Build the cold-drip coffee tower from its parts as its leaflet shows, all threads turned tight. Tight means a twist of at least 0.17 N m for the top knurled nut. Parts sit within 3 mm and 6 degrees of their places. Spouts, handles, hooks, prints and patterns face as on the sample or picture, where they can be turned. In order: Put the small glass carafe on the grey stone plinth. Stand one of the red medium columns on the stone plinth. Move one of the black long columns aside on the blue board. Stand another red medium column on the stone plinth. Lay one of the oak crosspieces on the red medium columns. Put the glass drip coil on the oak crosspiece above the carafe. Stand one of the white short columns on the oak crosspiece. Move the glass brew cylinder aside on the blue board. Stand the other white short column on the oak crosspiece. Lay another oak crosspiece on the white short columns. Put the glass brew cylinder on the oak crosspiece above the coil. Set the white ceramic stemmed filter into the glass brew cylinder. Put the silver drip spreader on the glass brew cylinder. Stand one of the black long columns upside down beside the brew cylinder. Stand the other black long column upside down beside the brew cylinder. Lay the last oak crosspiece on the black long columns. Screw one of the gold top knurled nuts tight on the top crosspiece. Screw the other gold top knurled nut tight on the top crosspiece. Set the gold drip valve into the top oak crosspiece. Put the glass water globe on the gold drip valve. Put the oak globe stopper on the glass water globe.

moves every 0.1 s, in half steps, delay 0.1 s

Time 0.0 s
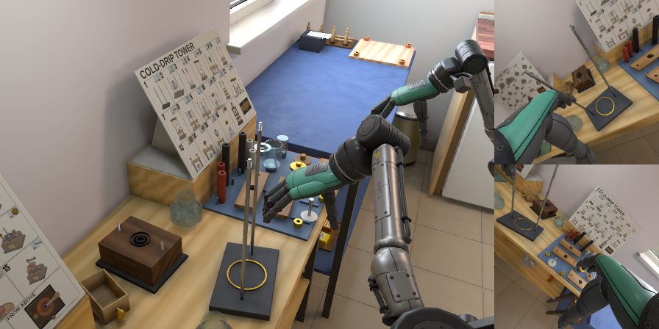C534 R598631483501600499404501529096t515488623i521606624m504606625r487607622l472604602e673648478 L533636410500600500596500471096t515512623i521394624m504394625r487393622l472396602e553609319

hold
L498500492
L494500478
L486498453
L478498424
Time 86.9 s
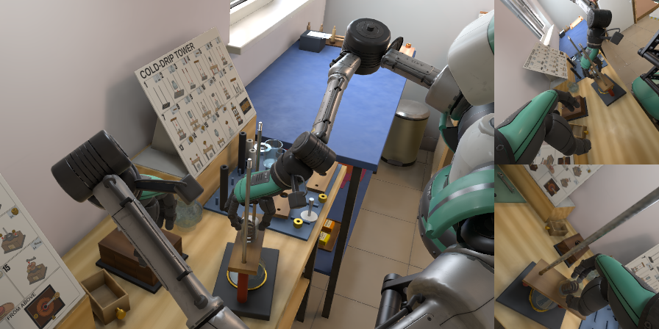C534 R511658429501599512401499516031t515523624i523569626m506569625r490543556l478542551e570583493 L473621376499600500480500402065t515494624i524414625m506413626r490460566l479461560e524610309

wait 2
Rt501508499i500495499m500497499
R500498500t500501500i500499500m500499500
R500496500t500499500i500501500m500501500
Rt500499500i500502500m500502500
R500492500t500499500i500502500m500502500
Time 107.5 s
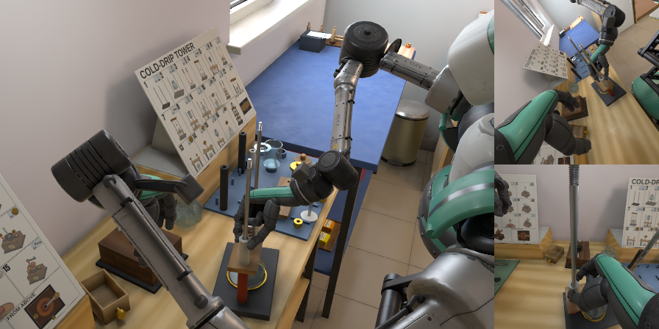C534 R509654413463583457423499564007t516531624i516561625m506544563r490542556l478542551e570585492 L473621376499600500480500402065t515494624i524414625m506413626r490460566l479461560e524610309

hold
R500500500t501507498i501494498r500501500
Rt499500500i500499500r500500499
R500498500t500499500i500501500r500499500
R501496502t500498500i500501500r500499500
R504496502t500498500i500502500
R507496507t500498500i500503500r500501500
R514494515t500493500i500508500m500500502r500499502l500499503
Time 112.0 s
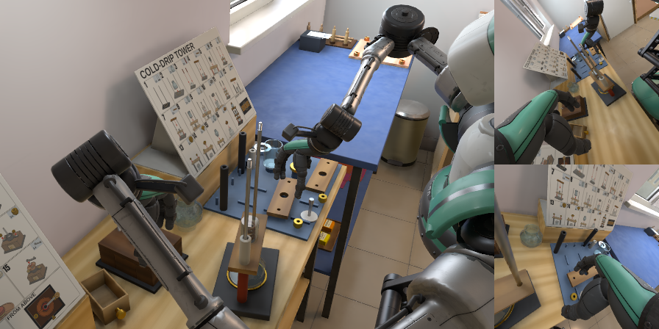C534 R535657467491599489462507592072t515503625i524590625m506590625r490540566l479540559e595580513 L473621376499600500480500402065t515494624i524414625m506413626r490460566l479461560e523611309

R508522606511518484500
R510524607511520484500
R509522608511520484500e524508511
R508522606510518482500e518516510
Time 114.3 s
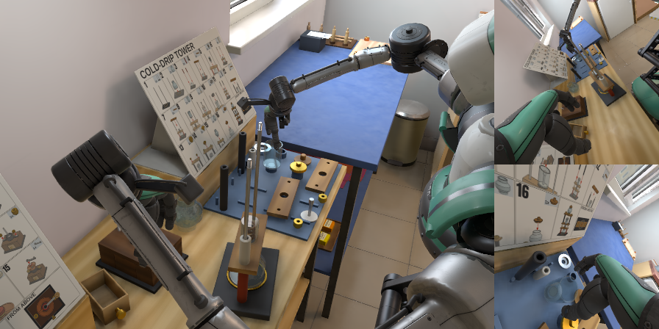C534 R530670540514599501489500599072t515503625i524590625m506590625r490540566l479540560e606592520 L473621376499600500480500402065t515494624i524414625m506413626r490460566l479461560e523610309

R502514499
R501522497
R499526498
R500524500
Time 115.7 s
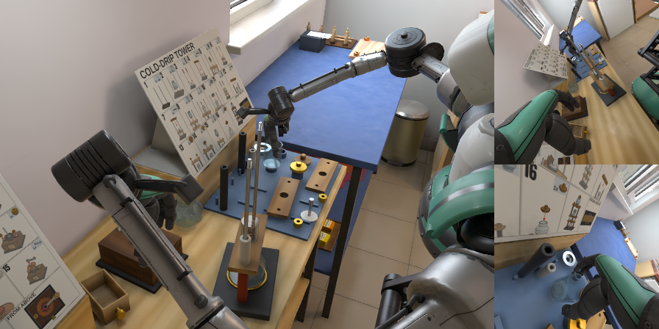C534 R530677540514599501489500599066t515506625i523587625m506587625r490540566l479540560e605595520 L473621376499600500480500402065t515494624i524414625m506413626r490460566l479461560e523610309

Rt500503500i500495500m500495500
Rt500503500i500495500m500495500
Rt500503500i500495500m500495500
R502500499t500504500i500495500m500495500
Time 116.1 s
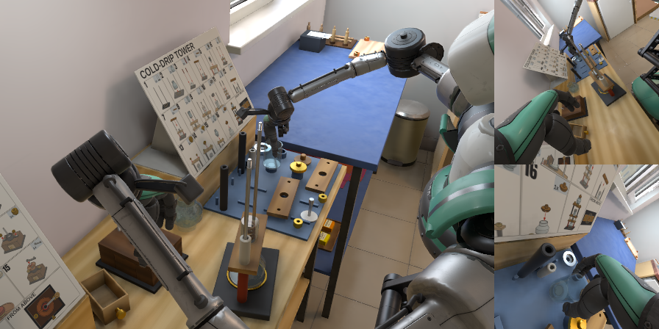C534 R530678540514599501489500599057t515509625i523581625m506581625r490540566l479540560e605595520 L473621376499600500480500402065t515494624i524414625m506413626r490460566l479461560e523610309

Ri500495500m500495500
Rt499500500i500499500m500499500
Rt500506499i500498499m500498499r500500499
Rt500512499i500496500m500495499r500500497l500500497
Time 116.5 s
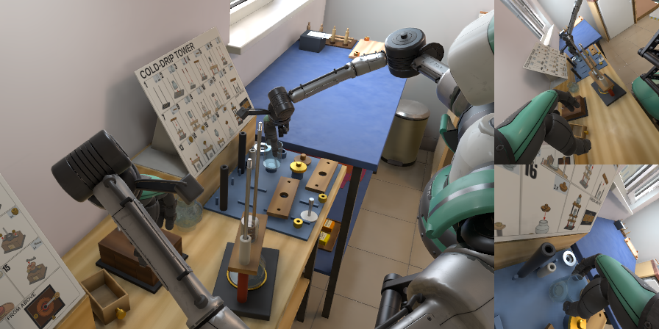C534 R530678540514599501489500599052t515510625i524577626m506577626r490540566l479540560e605595520 L473621376499600500480500402065t515494624i524414625m506413626r490460566l479461560e523610309

Rt501515498i499493499m500493498
Rr500500497
Rt501515499i499491499m500490498r500500497l501500498
Rt501515498m500491498r500500497l501501498
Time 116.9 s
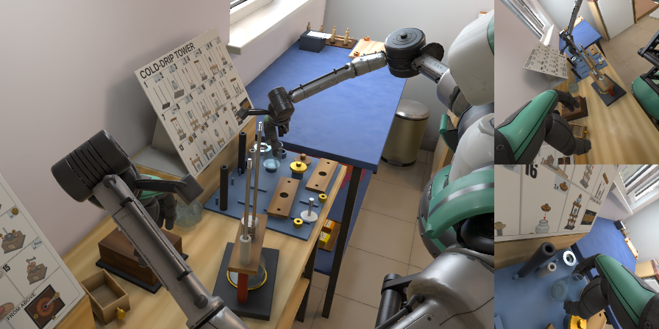C534 R530678540514599501489500599050t515513624i523577625m506577625r490540563l479540557e605595520 L473621376499600500480500402065t515494624i524414625m506413626r490460566l479461560e523610309

Rr500500497l500500498
R500498500r500500497l500500498
R500494500
R500488500r500501497l500501498
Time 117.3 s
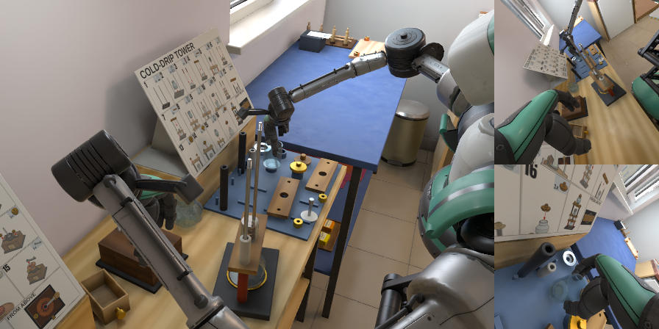C534 R530678540514599501489500599049t516512624i524577626m506576625r490540559l479540554e605595520 L473621376499600500480500402065t515494624i524414625m506413626r490460566l479461560e523610309

R500478500
R499468498
R497458495500498500500r499501499l500501499
R493454485500494500500e504478500
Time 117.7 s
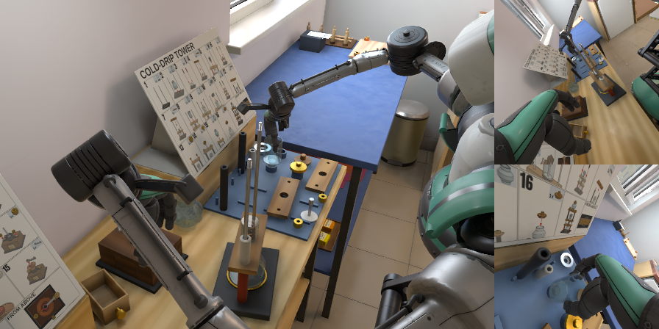C534 R530673540514599501489500599049t516512624i524577626m506576625r490541557l479541552e606594520 L473621376499600500480500402065t515494624i524414625m506413626r490460566l479461560e523610309

R482450471500486500500
R471454454500478500500r500502499l500500499
R462464436500472500500
R458480425499466498500
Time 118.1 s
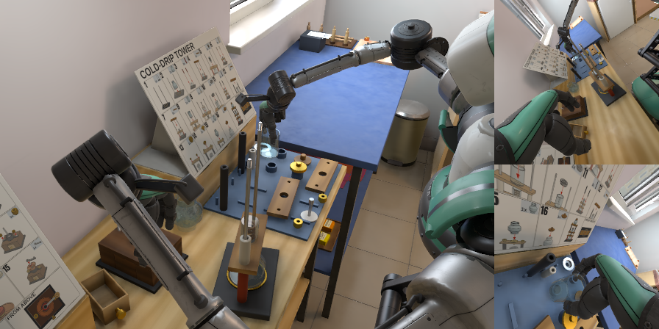C534 R526664533514599503477500597049t516512624i524577626m506576625r490543556l478542551e606590520 L473621376499600500480500402065t515494624i524414625m506413626r490460566l479461560e523611309

R455500417499462498500e468490487
R455518417500462500500
R456532422500464500500
R458540432500468500500
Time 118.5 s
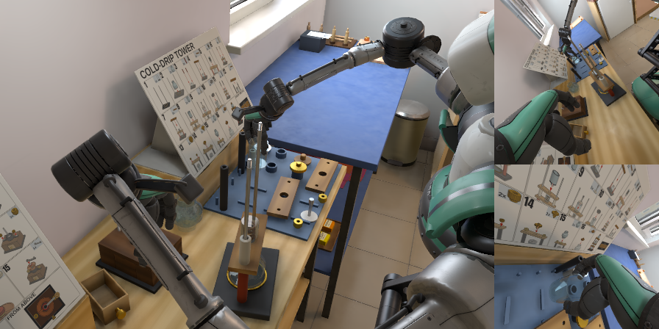C534 R516665516513599507453500588049t516512624i524577626m506576625r490543556l478542551e600588517 L473621376499600500480500402065t515494624i524414625m506413626r490460566l479461560e523610309

R464540447500474500500
R474538462498482501500
R485530479498490501500e483510492
R494520490e490506495
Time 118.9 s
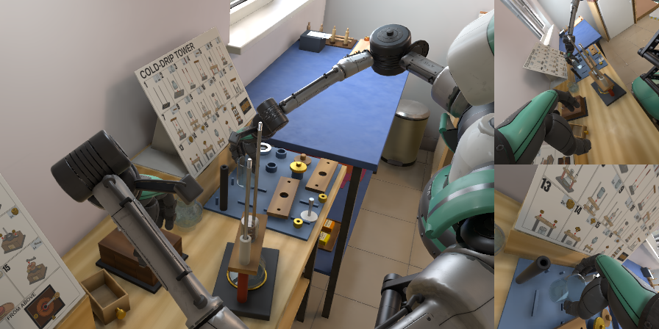C534 R510673506512599508439501579049t516512624i524577626m506576625r490543556l478542551e593592514 L473621376499600500480500402065t515494624i524414625m506413626r490460566l479461560e523610309

R499512498501498502500e496500498
hold
hold
R500498500
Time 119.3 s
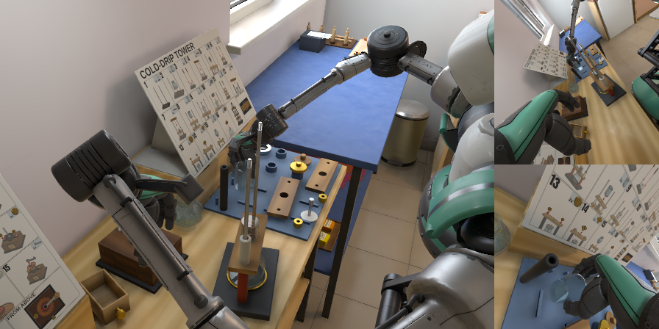C534 R509676506512599509438500578049t516512624i524577626m506576625r490543556l478542551e591592513 L473621376499600500480500402065t515494624i524414625m506413626r490460566l479461560e524610309

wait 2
R500500500
R500504500
R500508500
R500510500498500501500
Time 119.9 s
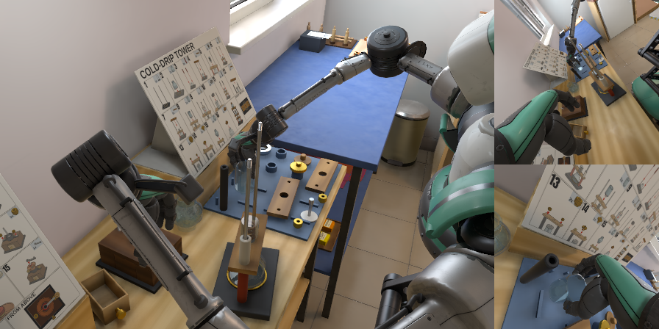C534 R509676506512599509438500578049t516512624i524577626m506576625r490543556l478542551e591592513 L473621376499600500480500402065t515494624i524414625m506413626r490460566l479461560e524610309

R500508500
R501506502
hold
R500502500
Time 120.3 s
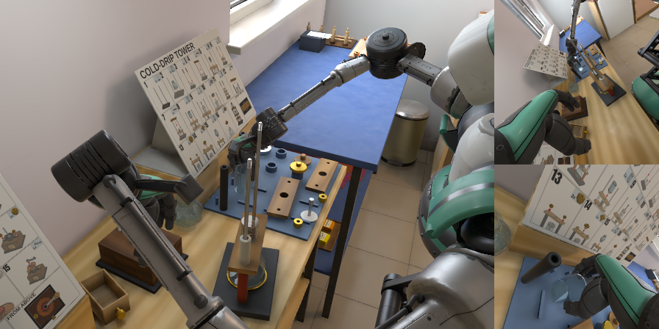C534 R509678506511599508438501578049t516512624i524577626m506576625r490543556l478542551e591594513 L473621376499600500480500402065t515494624i524414625m506413626r490460566l479461560e524610309

hold
R502500499
hold
hold
Rt500512499i500494499m500494499
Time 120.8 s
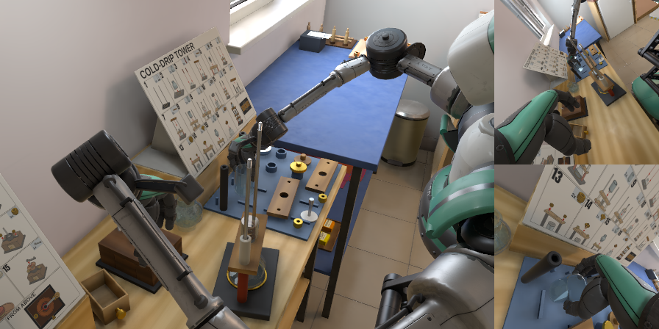C534 R509678506511599508438501578049t516512624i524577626m506576625r490543556l478542551e591594513 L473621376499600500480500402065t515494624i524414625m506413626r490460566l479461560e524610309

R500498500t500504500i500498500m500498500
Rt500499500i500501500m500501500
R500496500t500499500i500501500m500501500
R500492500t500499500i500502500m500502500
R500486500t500498500i500503500m500502500
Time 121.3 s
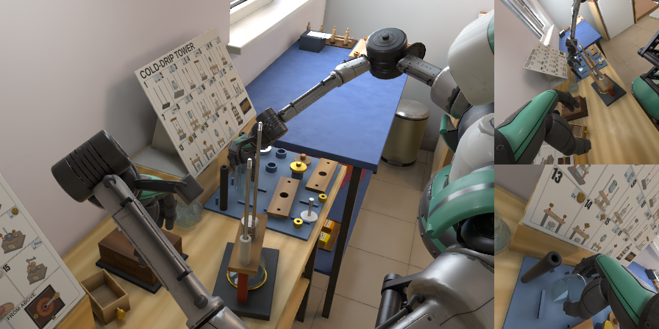C534 R509678506511599508438501578053t515510624i524578626m506578626r490543556l478542551e591594513 L473621376499600500480500402065t515494624i524414625m506413626r490460566l479461560e524610309

R500474500t500495500i500507500m500507500r500499501l500499501
R500466500t500491500i500511500m500511500r500499502
R500464500t500494500r500498506l500499504
R500470500t500498500r500499504
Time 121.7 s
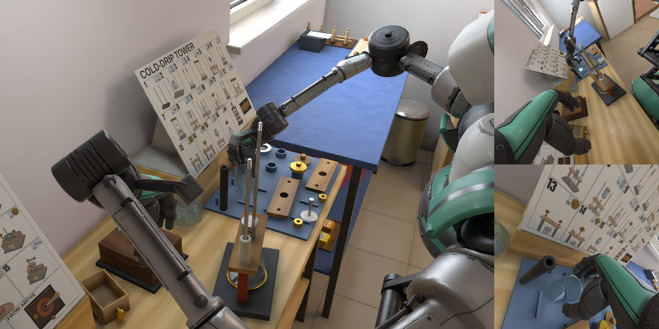C534 R509673506511599508438501578065t515505624i524585626m507585626r490542557l478541551e592592514 L473621376499600500480500402065t515494624i524414625m506413626r490460566l479461560e524610309

R500480500r500497504l501499506
R500490500r500499505
R500496500l501499504
Rr500501503
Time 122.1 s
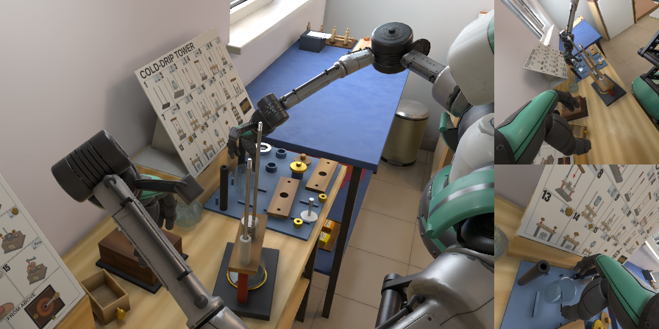C534 R509669506511599508438501578072t515503624i524590626m507590626r490539563l478539558e593590514 L473621376499600500480500402065t515494624i524414625m506413626r490460566l479461560e524610309

hold
hold
Ri500501500
Rt500497500i498505500m499488497
Rt500491500i495510500m498465480
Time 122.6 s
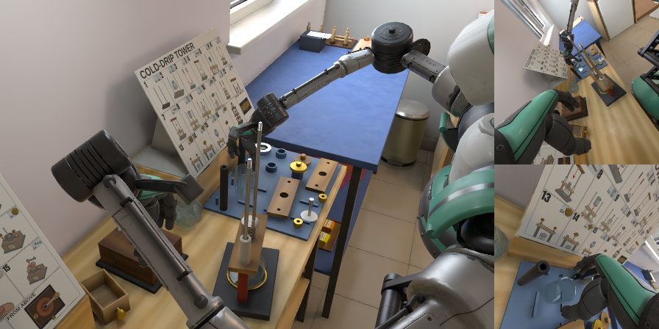C534 R509669506511599508438501578072t515503624i524591626m507589625r490540566l479539559e593590514 L473621376499600500480500402065t515494624i524414625m506413626r490460566l479461560e524610309

Rt500487499i493513498m499459462
Rt500489499i494509498m501471459
hold
Rt500498499
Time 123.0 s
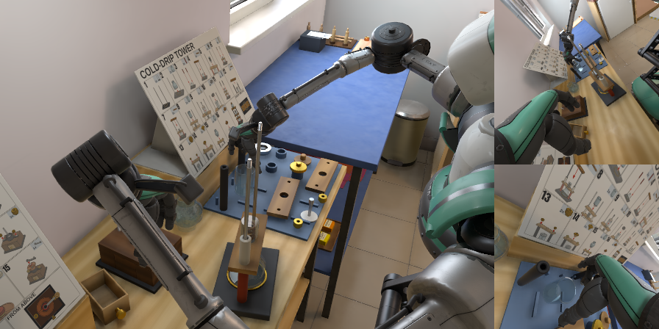C534 R509669506511599508438501578071t515489623i516605624m506545584r490540566l479539559e593590514 L473621376499600500480500402065t515494624i524414625m506413626r490460566l479461560e524610309

Rm500499494
Rt500499500m500500495
hold
hold
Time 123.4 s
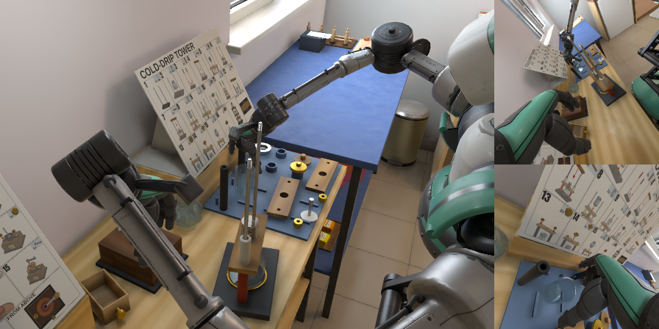C534 R509669506511599508438501578072t515488623i516605624m506544575r490540566l479539559e593590514 L473621376499600500480500402065t515494624i524414625m506413626r490460566l479461560e524610309

hold
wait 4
R510500505498502504500t500509501i499491501
R523502514495504508500t500514501i499485501
R541502528491506513500t500515501i500485501e556500526
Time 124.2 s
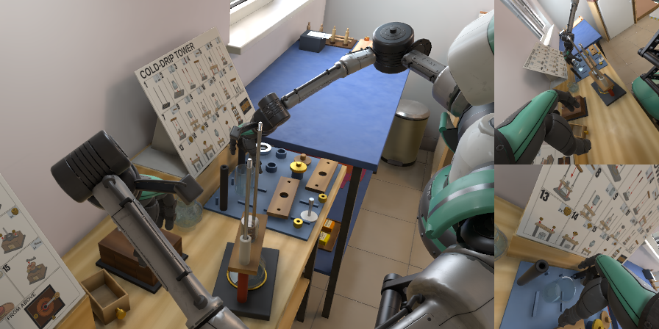C534 R510669507510599507438500579063t515493624i515599625m506544574r490540566l479539559e594590515 L473621376499600500480500402065t515494624i524414625m506413626r490460566l479461560e524610309

R557504542488506519500t500512500i500487500e588502535
R564506554483510525500t500513500i500487500
R561510563480512529500t500513500i500488500
R542512571480512532500t500512500i500489500
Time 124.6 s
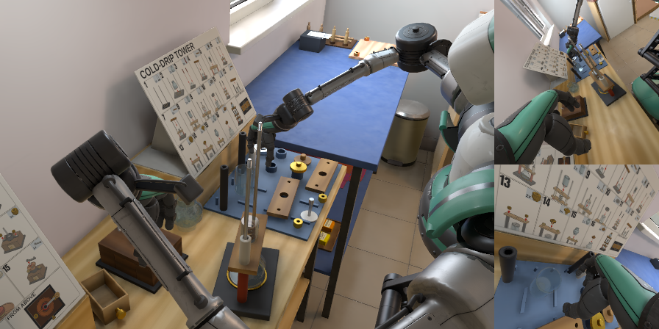C534 R521670515495600497443500582037t515511624i515581625m506544574r490540566l479539559e611592521 L473621376499600500480500402065t515494624i524414625m506413626r490460566l479461560e524610309

R519512575480512532500t500509500i500495500
R493512580481512531500t500502500i500496500
R475514581481512531500t500502500
R468518574484510527500i500497500
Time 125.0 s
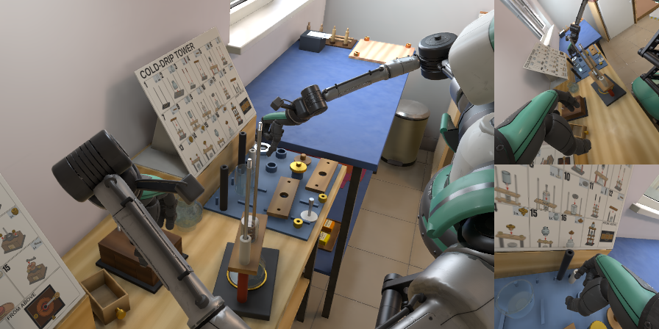C534 R522673530472595485450500587024t515520624i515573625m506544574r490540566l479539559e627597524 L473621376499600500480500402065t515494624i524414625m506413626r490460566l479461560e524610309

R468518562487508520500t500507499i500492499m500500498r500500499l500500499
R476518541491506513500t500501500i500499500m500500501r500500501l501500500e478504499
R487516520495504508500i500502500m500500501r500500501l500500501e483502499
R495512508l500500501e493504500
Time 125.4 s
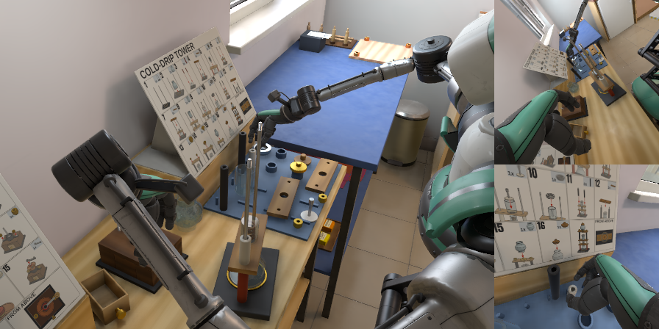C534 R516677541460589478455502589018t515523624i515569625m506543574r490540566l479539559e625599524 L473621376499600500480500402065t515494624i524414625m506413626r490460566l479461560e524610309

Rt500499500e493500500
hold
hold
hold
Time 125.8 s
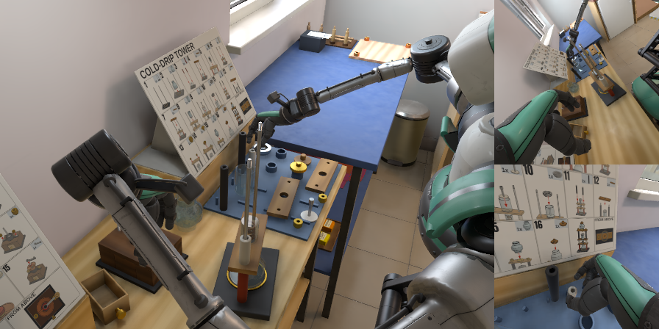C534 R515678542459588478456501590021t515522624i515572625m506544574r490540566l479539560e624599524 L473621376499600500480500402065t515494624i524414625m506413626r490460566l479461560e524610309

R500500500
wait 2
R500502500
R500506500
R500514500
R499520498
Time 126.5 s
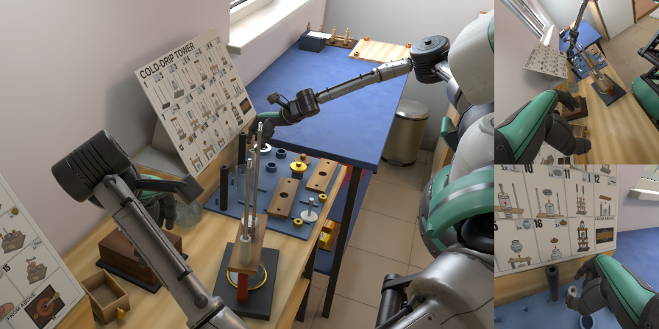C534 R515678542459589478455501590021t515522624i515572625m506544574r490540566l479539560e623600524 L473621376499600500480500402065t515494624i524414625m506413626r490460566l479461560e524610309

R500524500
R500524500
R502516499
R502508499
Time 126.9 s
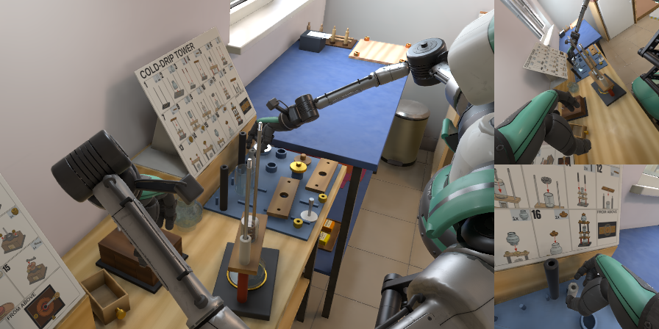C534 R515683542459588478456501590021t515522624i515572625m506544574r490540566l479539560e622602523 L473621376499600500480500402065t515494624i524414625m506413626r490460566l479461560e524610309

hold
R500500500
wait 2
R500500500t500503500i500498500
R500502500t500505500i500496500
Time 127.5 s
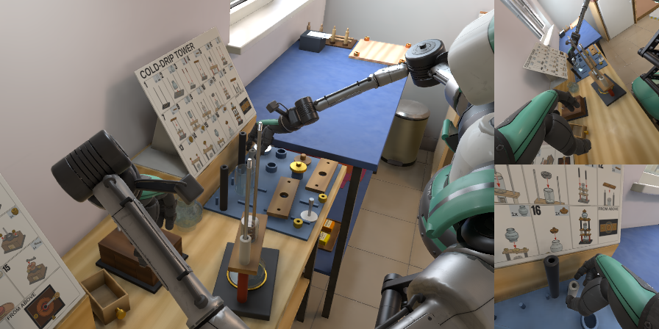C534 R515684542459588478456501590021t515522624i515572625m506544574r490540566l479539560e621602523 L473621376499600500480500402065t515494624i524414625m506413626r490460566l479461560e524610309

Rt500505500
Rt500504500i500496500
R500500500t500504500i500496500
Rt500504500i500496500
